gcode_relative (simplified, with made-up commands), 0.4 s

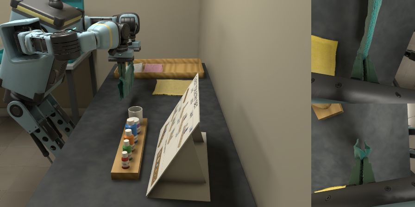R 454 -196 187, -1 0 -100, -100 4 1, 4. L 460 -4 187, 0 -2 -100, -100 5 0, 4. Base. Camera 736 -1515 624, -9 91 -40, 100 9 -2

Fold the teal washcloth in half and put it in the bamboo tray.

T1 G91 G1 X25.6 Y39.9 Z12.1 A0.0 B0.0 C0.0 S1.1
T2 G91 G1 X26.1 Y38.9 Z12.3 A0.0 B0.0 C0.0 S2.7
